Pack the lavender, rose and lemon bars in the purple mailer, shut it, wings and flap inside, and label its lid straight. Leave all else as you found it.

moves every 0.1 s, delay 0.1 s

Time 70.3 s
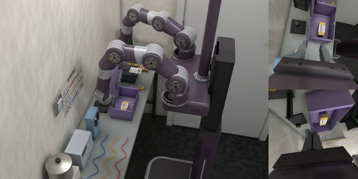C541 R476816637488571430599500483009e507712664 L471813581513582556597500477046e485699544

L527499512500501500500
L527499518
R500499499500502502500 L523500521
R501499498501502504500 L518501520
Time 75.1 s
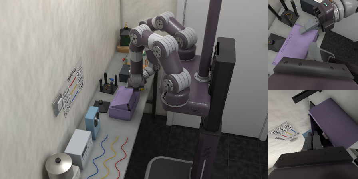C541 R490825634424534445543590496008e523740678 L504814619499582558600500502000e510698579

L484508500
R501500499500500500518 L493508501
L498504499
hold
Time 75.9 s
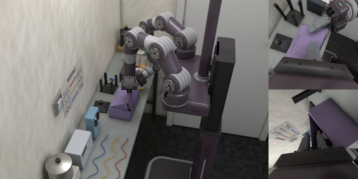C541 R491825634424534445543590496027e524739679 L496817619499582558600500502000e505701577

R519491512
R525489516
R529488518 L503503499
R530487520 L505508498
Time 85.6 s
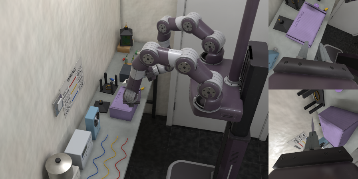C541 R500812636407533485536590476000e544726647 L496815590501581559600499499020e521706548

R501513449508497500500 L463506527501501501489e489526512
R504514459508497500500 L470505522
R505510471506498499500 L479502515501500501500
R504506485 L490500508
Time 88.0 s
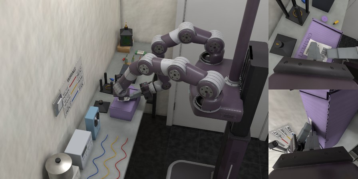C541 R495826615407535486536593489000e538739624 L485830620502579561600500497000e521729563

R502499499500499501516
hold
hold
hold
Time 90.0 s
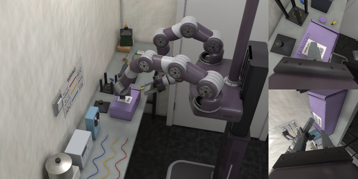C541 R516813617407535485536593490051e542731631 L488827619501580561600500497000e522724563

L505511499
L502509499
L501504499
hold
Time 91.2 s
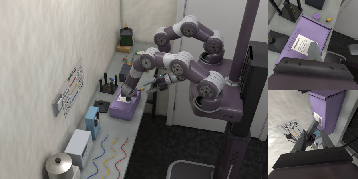C541 R518812617407534485536593490051e543731632 L497829616501580560600500497000e524722564

L501504499
L501502499
hold
hold
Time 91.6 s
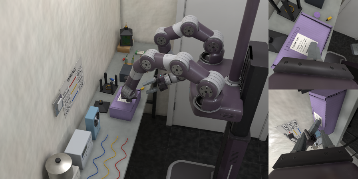C541 R518812617407534485536593490051e543731632 L497831616502579561600500497000e524723564

hold
hold
L501491499
L501479497500500500516
L498471491
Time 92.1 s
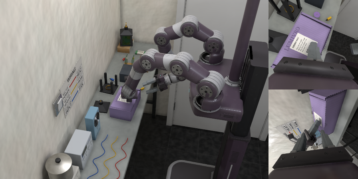C541 R517812617407534485536593490051e543731632 L497828616502580561600500497000e524719563

L496469482500500500539
L493469472
L491470466500500500516
L492476470
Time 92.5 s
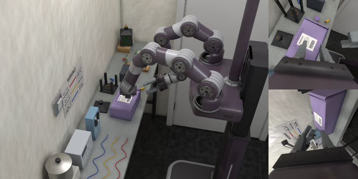C541 R518812617407534485536593490051e543731632 L494815607501579561600501498058e523707555

L494482478
L497490489
hold
hold
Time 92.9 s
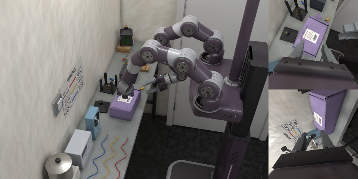C541 R517812617407534485536593490051e543731632 L492809599501579561600500498060e523702551

hold
L501499499
hold
hold
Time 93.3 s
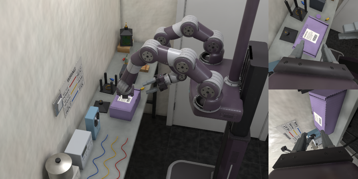C541 R517812617407534485536593490051e543731632 L492809599501579561600500497060e523702551

hold
hold
hold
hold
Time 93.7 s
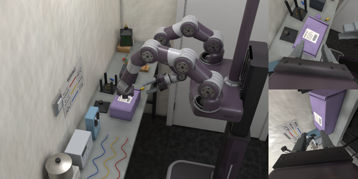C541 R517812617407534485536593490051e543731632 L492809599501579561600500497060e523702551

hold
hold
hold
hold
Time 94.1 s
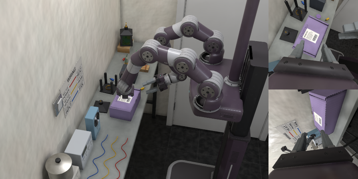C541 R517812617407534485536593490051e543731632 L492809599501579561600500497060e523702551

done
